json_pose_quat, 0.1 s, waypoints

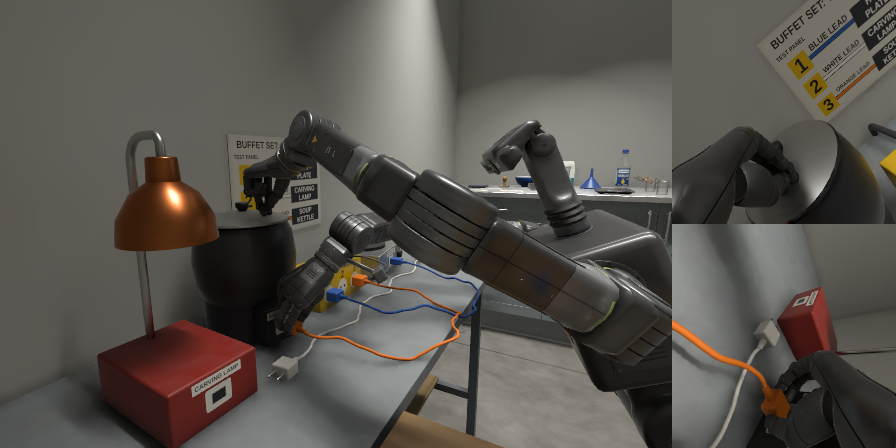R 662 188 50, 47 -16 -87, 25 97 -4, 23, tips 19 26 124, 23 65 125, 6 63 125, -10 43 56, -22 41 51. L 736 145 276, 33 -13 -93, -87 34 -36, 0, tips 16 -53 120, 24 -46 124, 5 -40 119, -10 -42 59, -22 -41 53. Base. Camera 332 819 379, 34 -93 -17, -94 -34 -2
{"right": {"position": [0.662, 0.188, 0.050], "rotation": [0.253, 0.117, 0.959, -0.050], "gripper": 0.023, "thumb": [0.019, 0.026, 0.124], "index": [0.023, 0.065, 0.125], "middle": [0.006, 0.063, 0.125], "ring": [-0.010, 0.043, 0.056], "little": [-0.022, 0.041, 0.051]}, "left": {"position": [0.736, 0.145, 0.276], "rotation": [0.100, -0.554, 0.813, -0.151], "gripper": 0.000, "thumb": [0.016, -0.053, 0.120], "index": [0.024, -0.046, 0.124], "middle": [0.005, -0.040, 0.119], "ring": [-0.010, -0.042, 0.059], "little": [-0.022, -0.041, 0.053]}, "base": [0.000, 0.000, 0.000]}

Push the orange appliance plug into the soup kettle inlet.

{"right": {"position": [0.669, 0.184, 0.049], "rotation": [0.260, 0.123, 0.956, -0.052], "gripper": 0.012, "thumb": [0.018, 0.025, 0.124], "index": [0.023, 0.064, 0.124], "ring": [-0.011, 0.042, 0.056], "little": [-0.021, 0.041, 0.051]}, "left": {"position": [0.740, 0.146, 0.273], "rotation": [0.098, -0.555, 0.813, -0.144], "thumb": [0.020, -0.077, 0.104], "index": [0.019, -0.033, 0.117], "middle": [0.004, -0.034, 0.115], "ring": [-0.010, -0.043, 0.057], "little": [-0.022, -0.042, 0.051]}, "base": [0.001, 0.000, -0.001]}
